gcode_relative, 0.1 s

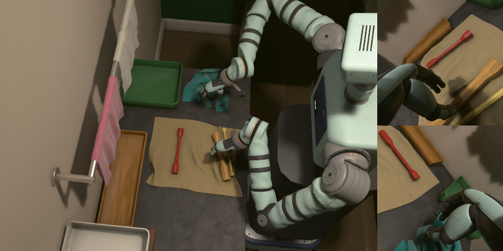R 409 -176 93, 0 0 -100, 99 14 0, 23, tips 13 21 104, 18 57 105, 3 57 105. L 354 38 64, 0 0 -100, -96 -27 0, 34, tips 12 -16 104, 18 -63 105, 3 -62 105. Base. Camera 439 671 1471, 3 -46 -89, -100 -9 2

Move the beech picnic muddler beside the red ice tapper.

T1 G91 G1 X0.0 Y0.0 Z0.0 A0.0 B0.0 C0.0 S23.3
T2 G91 G1 X0.3 Y0.1 Z-1.2 A0.0 B0.0 C0.0 S33.6
T2 M100 (thumb) -0.1 -1.1 0.2
T2 M100 (index) 0.0 1.0 0.0
